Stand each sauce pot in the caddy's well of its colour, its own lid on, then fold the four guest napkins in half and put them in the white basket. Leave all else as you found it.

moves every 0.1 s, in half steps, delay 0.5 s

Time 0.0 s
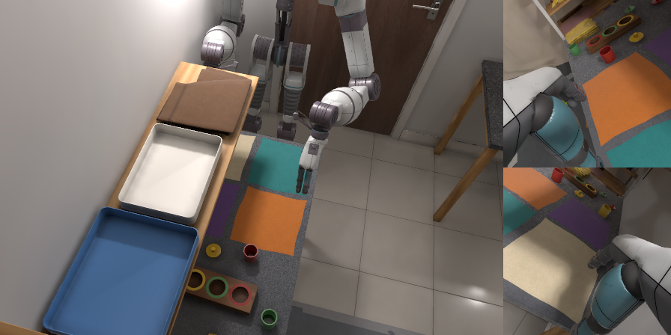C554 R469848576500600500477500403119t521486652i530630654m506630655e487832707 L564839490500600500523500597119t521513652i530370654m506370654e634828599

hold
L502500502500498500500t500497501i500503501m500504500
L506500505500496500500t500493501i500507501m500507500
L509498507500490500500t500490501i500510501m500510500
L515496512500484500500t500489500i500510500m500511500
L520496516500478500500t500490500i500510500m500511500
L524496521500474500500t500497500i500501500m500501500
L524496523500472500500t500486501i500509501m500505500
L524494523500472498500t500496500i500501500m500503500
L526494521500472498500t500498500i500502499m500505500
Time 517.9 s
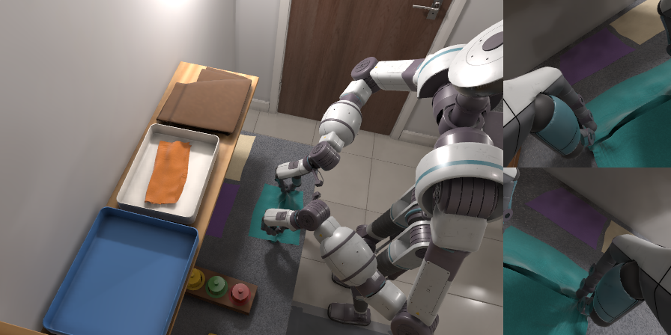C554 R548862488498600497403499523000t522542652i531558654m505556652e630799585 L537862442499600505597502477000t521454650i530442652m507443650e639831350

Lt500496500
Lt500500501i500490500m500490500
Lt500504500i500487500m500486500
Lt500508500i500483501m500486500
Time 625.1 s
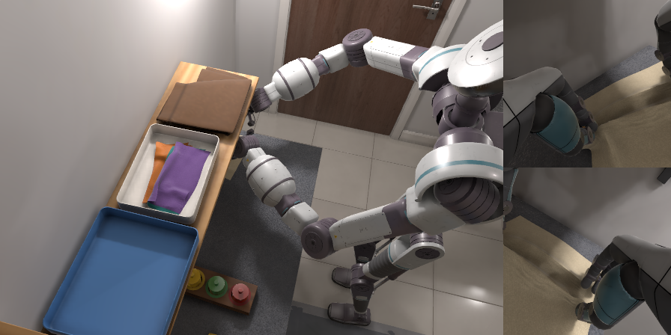C554 R487869563494600497404495526026t521534653i530581654m505582654e616773597 L474866518488599508596513474000t520452651i530442653m507445651e572817413

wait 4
R500502498500500498500
R498504496
R498506496500500496500
R498508496
R498510498498500496500
R500512500
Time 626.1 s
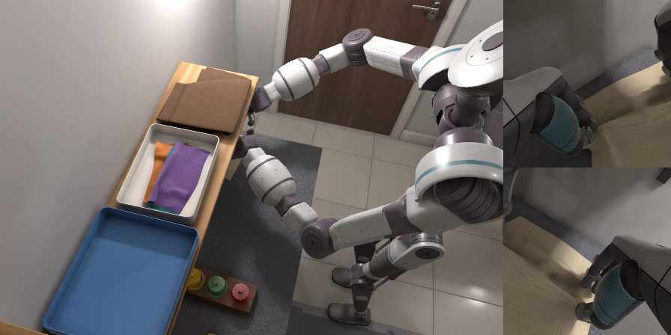C554 R487868563494600497404495526026t521534653i530581654m505582654e616773597 L474866518489599508596513474000t520452651i530442653m507445651e572817413

R500508500500500498500
R500506498
hold
R500502500
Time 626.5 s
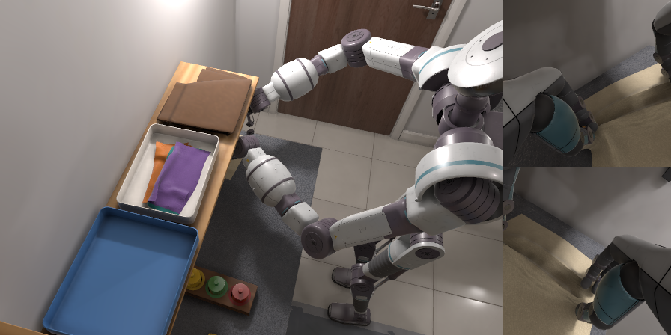C554 R487869562496600498403497526026t521534653i530581654m505582654e615774596 L474866518489599508596513474000t520452651i530442653m507445651e572817413

hold
hold
R500504500t500501500
hold
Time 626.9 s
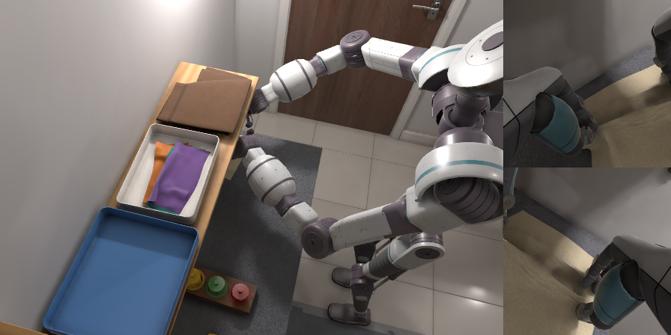C554 R487871562498600497403499526026t521534653i530581654m505582654e614774595 L474866518489599508596513474000t520452651i530442653m507445651e572817413

R500506500
L498500500
hold
Rm501499500
Ri500499500m501498500
Rt500504500i500496500m500495500
hold
Rt500505500i500496500m500495500
Rt501505500i500496500m500495500
Rt501506500i500496500m500495500
Rt501504500i500496500m500495500
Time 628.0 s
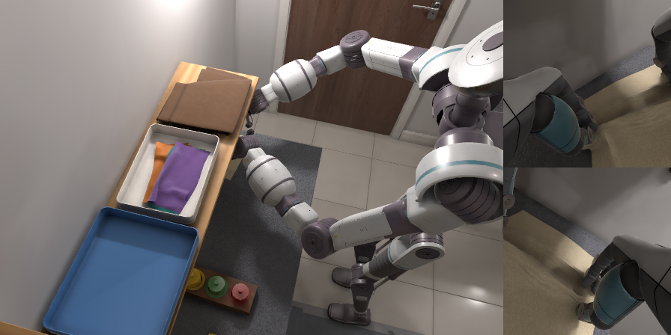C554 R487871562498600497403499526026t521535653i530580654m506581654e613774595 L474866518489599508596513474000t520452651i530442653m507445651e572817413

Rt501502499i500495500m500495500
Ri500495500m500495500
Ri500495500m500495500
Ri500495500m500495500
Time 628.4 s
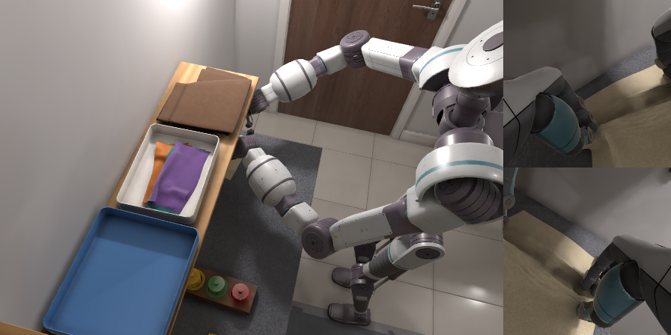C554 R487871562498600497403499526019t521536654i530576654m506575654e613774595 L474866518488599508596513474000t520452651i530442653m507445651e572817413

Ri500495500m500495500
Ri500495500m500495500
Ri500496499m500498500
Rt501512498i500493497m500497499
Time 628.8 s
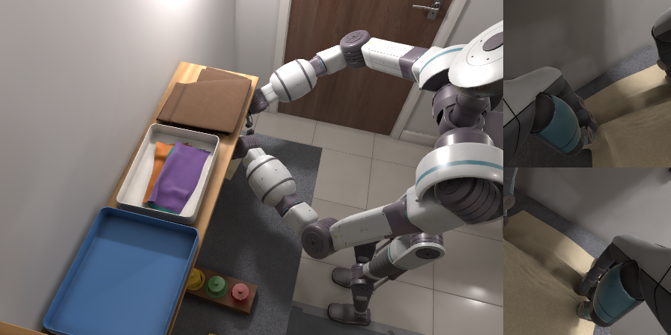C554 R487871562498600497403499526013t521536653i530570655m506569655e613774595 L474866518489599508596513474000t520452651i530442653m507445651e572817413

Rt502523493i499486494m501494497
Rt503531489i499483492m501491495
Rt503529489m501492496
Ri499482492
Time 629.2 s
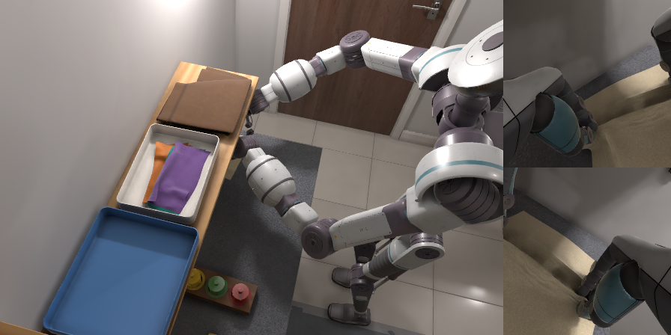C554 R486871562498600497403499526005t521538653i530564655m506563654e613774595 L474866518489599508596513474000t520452651i530442653m507445651e572817413

Rt503528489m500493497
Rt503528489i498481491
Rt503528489
Rt503529489i497481491m501493496
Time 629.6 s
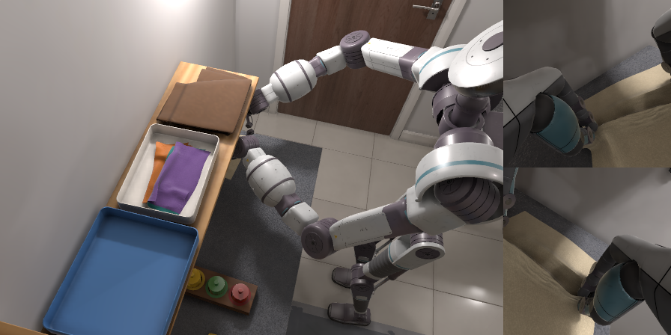C554 R487872562498600497403499526000t521543652i529561654m507559653e613774595 L474866518489599508596513474000t520452651i530442653m507445651e572817413

Rt504529489
hold
L500502500
L500504500498500498500
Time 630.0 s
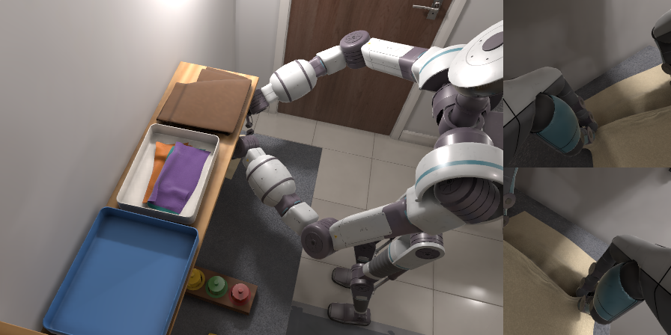C554 R487872562498600497403499526000t521544652i532560654m506558653e613774595 L474865518488599508596513474000t520452651i530442653m507445651e572817413

L502506500498500496500
L502508500498500496500
L502510500497500494500
L500510500497500492500
L500510500497500492500
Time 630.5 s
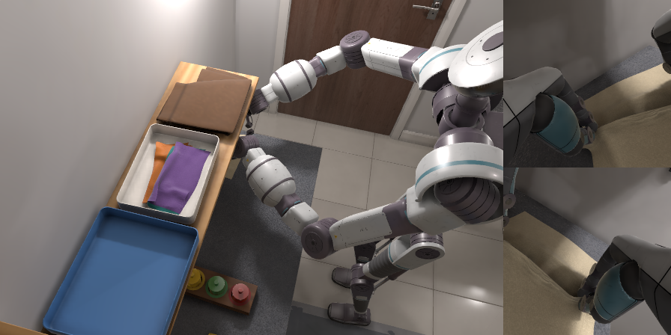C554 R487872562498600497403499526000t521545653i529560654m508558653e613774595 L474865518488599508596513474000t520452651i530442653m507445651e572817413

L502514498497500494500
L502512500498500496500
L502510500498500496500
L500506500
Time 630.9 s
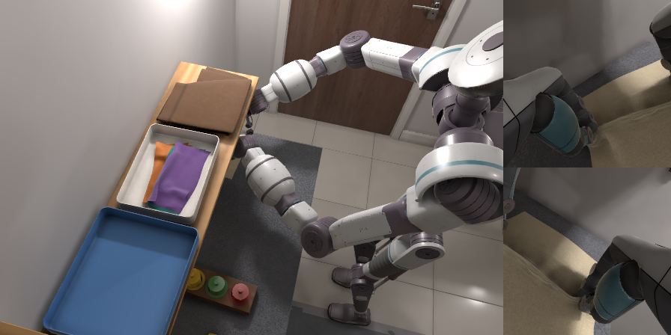C554 R487872562498600497403499526000t521545653i529560654m508558653e613774595 L474867518492599507596509474000t520452651i530442653m507445651e571817414

L500506500
hold
hold
hold
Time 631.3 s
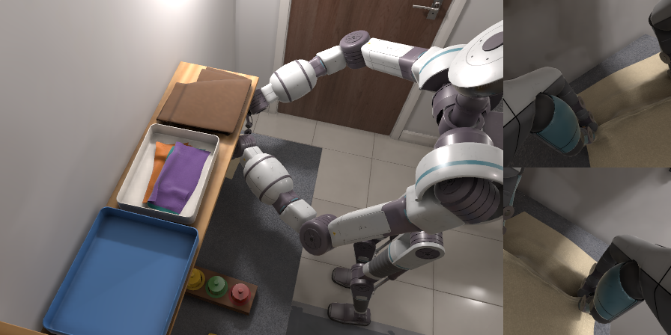C554 R487872562498600497403499526000t521545653i529560654m508558653e613774595 L475870517497600505596504474000t520452651i530442653m507445651e571816415

L498502502
L498500502
L498498502
L496496502500500502500
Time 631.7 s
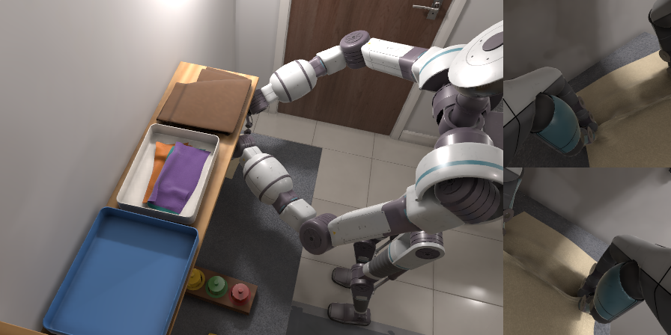C554 R487872562498600497403499526000t521545653i529560654m508558653e613774595 L475870517498600504596503474000t520452651i530442653m507445651e570816416

L494492503
L492492503
L490496503
L490500503
L490502503
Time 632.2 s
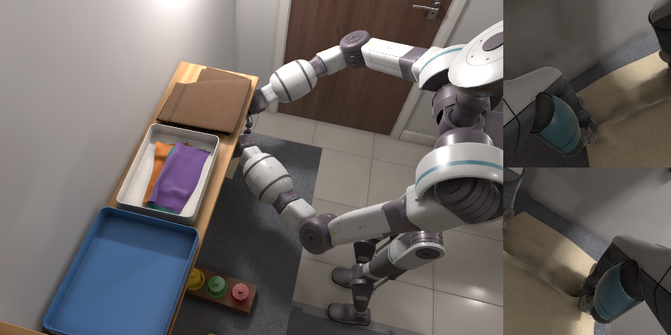C554 R487872562498600497403499526000t521545653i529560654m508558653e613774595 L475870517498600504596503474000t520452651i530442653m507445651e570816416

L490502503
L492502503
hold
hold
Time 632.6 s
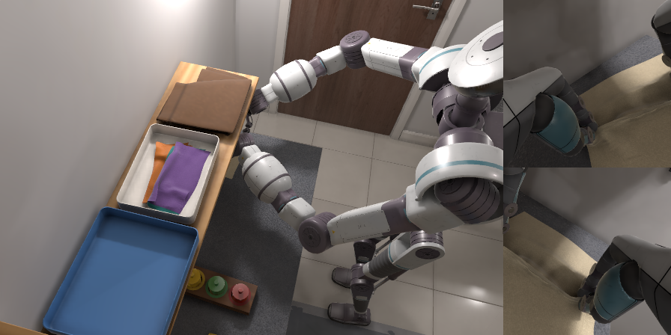C554 R487872562498600497403499526000t521545653i529560654m508558653e613774595 L473869518497600504596504474000t520452651i530442653m507445651e569815417

hold
Lt504480492i498514494m500501499
Lt502494497i500498499m499488502
Lt501510501i499481501m499481502
